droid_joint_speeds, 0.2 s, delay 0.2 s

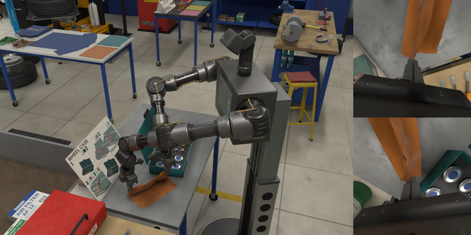R joints 82 -2 -125 93 -55 -10 -21, 419 -31 926, 0 0 -100, 44 -90 0, 2. L joints 76 -10 -127 33 -58 20 -10, 621 68 927, 1 -1 -100, -45 89 -1, 2. Torso joints 933. Base. Camera 530 1337 2168, -10 -83 -54, -99 13 -2

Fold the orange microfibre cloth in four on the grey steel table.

[-0.12, -0.15, 0.02, -0.18, -0.04, -0.02, 0.01, 0.97, -0.04, 0.21, 0.08, 0.28, 0.07, -0.19, 0.02, 0.98, -0.003, 0.000, 0.000, 0.00]
